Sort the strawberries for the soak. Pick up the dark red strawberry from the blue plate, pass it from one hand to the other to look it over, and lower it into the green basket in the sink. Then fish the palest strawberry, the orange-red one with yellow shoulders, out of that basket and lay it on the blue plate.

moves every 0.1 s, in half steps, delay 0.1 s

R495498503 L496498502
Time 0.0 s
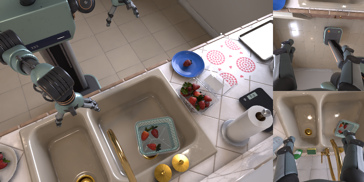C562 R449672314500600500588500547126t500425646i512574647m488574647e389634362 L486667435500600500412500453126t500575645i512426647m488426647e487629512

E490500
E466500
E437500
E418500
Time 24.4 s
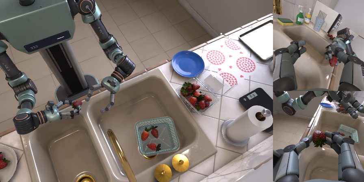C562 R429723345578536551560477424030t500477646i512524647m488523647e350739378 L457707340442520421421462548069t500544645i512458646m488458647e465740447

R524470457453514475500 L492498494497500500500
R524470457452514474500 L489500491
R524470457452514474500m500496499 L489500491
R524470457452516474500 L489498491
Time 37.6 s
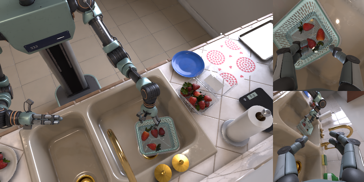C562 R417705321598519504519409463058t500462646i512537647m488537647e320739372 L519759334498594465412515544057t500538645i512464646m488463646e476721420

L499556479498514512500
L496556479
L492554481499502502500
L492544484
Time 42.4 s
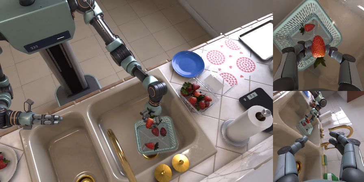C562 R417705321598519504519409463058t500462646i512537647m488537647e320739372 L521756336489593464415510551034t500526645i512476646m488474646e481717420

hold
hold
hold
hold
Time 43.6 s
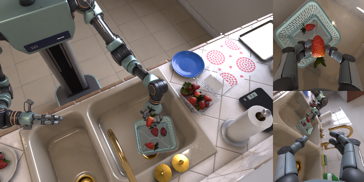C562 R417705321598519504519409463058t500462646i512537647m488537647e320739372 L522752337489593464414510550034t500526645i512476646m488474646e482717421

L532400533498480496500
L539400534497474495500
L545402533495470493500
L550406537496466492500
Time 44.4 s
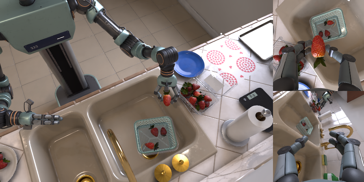C562 R417705321598519504519409463058t500462646i512537647m488537647e320739372 L543715353511591460402517512034t500526645i512476646m488474646e495708428

L570458579501478506500
L570470582502482507500
L568482585505488509500
L567490589504492511500
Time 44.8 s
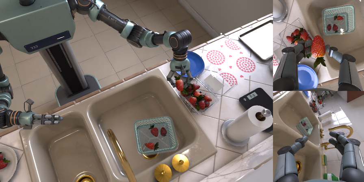C562 R417705321598519504519409463058t500462646i512537647m488537647e320739372 L558707370513592462401512496034t500526645i512476646m488474646e504700438

L560498591504496511500
L559504596504498511500
L555512598503504510500
L549522598504510508500
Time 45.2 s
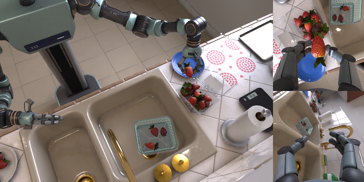C562 R417705322598519504519409463058t500462646i512537647m488537647e320738372 L571708390506594465400504494034t500526645i512476646m488474646e510692449

L541532599507516508500
L534542596508522506500
L521554586512532502500
L510564577517542498500
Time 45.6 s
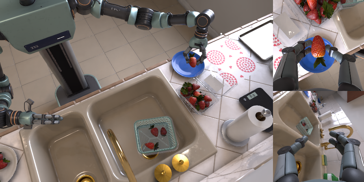C562 R417705322598519504519409463058t500462646i512537647m488537647e320738372 L580716410496595469400498508034t500526645i512476646m488474646e513687457

L503574561521544496500
L500574538521538496500
L501568518514524498500
L502552507
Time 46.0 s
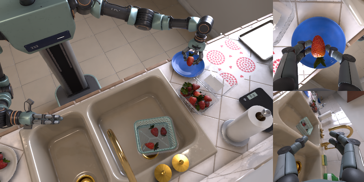C562 R417705322598519504519409463058t500462646i512537647m488537647e320738372 L582732422491598484407497536034t500526645i512476646m488474646e513688457

L500534503
L499516504
L498504503
hold
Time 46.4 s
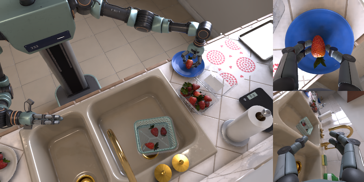C562 R417705322598519504519409463058t500462646i512537647m488537647e320738372 L583739423490598486407496537034t500526645i512476646m488474646e512689455

hold
hold
hold
L494494501
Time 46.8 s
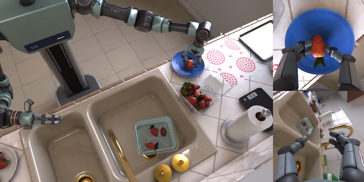C562 R417705321598519504519409463058t500462646i512537647m488537647e320738372 L583739422490598486407496537034t500526645i512476646m488474646e512689455

hold
hold
hold
Lt500497500i500502500m500502500
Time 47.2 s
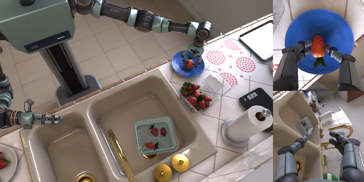C562 R417705322598519504519409463058t500462646i512537647m488537647e320738372 L582739422490598486407496537034t500526645i512476646m488474646e512689455

Lt500499500i500501500m500501500
Lt500501500i500499500m500499500
Lt500502500i500498500m500498500
Lt500503500i500496500m500496500
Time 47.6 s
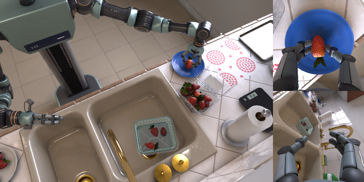C562 R417705322598519504519409463058t500462646i512537647m488537647e320738372 L582739422490598486407496537036t500527645i512475647m488473647e512689455

Lt500504500i500495500m500495500
Lt500512500i500487500m500489500
Lt500517500i500483500m500485500
Lm500487500
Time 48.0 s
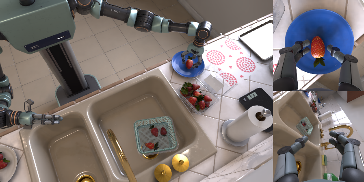C562 R417705322598519504519409463058t500462646i512537647m488537647e320738372 L582739422490598486407496537052t500535645i512466647m488465647e512689455

hold
hold
hold
L497494500i500499500
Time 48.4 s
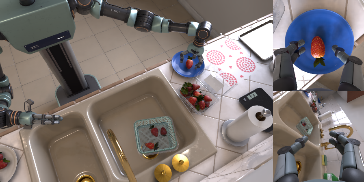C562 R417705322598519504519409463058t500462646i512537647m488537647e320738372 L582739422490598486407496537074t500546645i512456647m488455647e512689455

L498484503
L498466506
L500438510
L503414512
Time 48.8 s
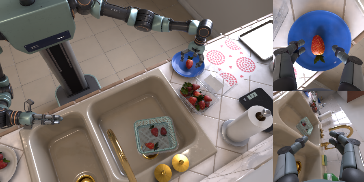C562 R417705321598519504519409463058t500462646i512537647m488537647e320739372 L583734423490599486407496537074t500546645i512455647m488455647e513688455

L504406514
L504406514
L501430511
L499454507
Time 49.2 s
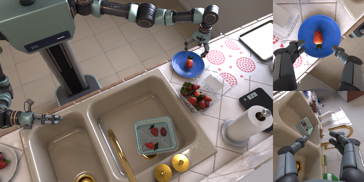C562 R417705322598519504519409463058t500462646i512537647m488537647e320738372 L585716426491598485407497537074t500546645i512455647m488455647e515678453

L498478503
L496490502
hold
hold
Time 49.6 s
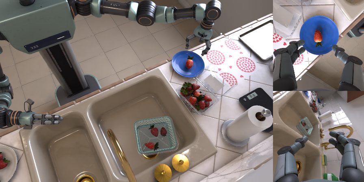C562 R417705322598519504519409463058t500462646i512537647m488537647e320739372 L585712426490598486407496537074t500546645i512455647m488455647e515673452

L496498502
hold
hold
hold
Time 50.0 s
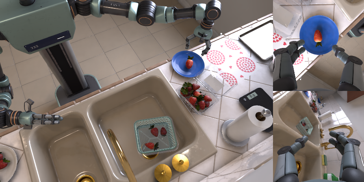C562 R417705322598519504519409463058t500462646i512537647m488537647e320738372 L585712426490598486407496537074t500546645i512455647m488455647e515673452

hold
hold
hold
hold
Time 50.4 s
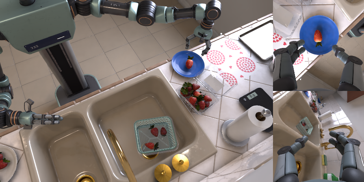C562 R417705322598519504519409463058t500462646i512537647m488537647e320738372 L585712426490598486407496537074t500546645i512455647m488455647e515673452

hold
hold
hold
hold
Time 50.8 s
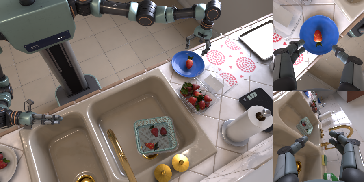C562 R417705322598519504519409463058t500462646i512537647m488537647e320738372 L585712426490598486407496537074t500546645i512455647m488455647e515673452

hold
hold
hold
hold
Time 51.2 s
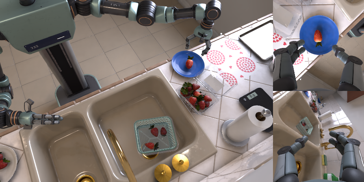C562 R417705322598519504519409463058t500462646i512537647m488537647e320738372 L585712426490598486407496537074t500546645i512455647m488455647e515673452

done
